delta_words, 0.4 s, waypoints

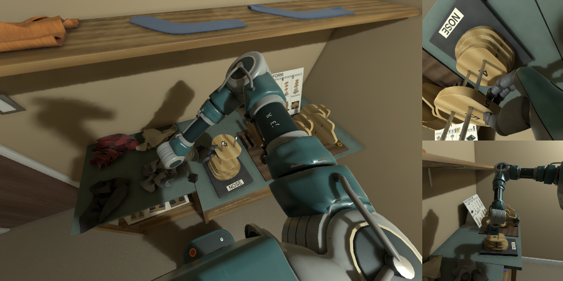R 16 523 341, 81 11 58, -16 99 4, 11, tips 13 34 124, 24 59 125, 6 60 125, -10 43 56, -22 42 51. Base. Head -20 53. Camera 719, 0 80 59, 100 0 0

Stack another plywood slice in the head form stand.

R left 1 down 73 tipaway 1 tipleft 8 close 10t502514495i498493497m499492496r500499500l501499501 B500500500 E500500
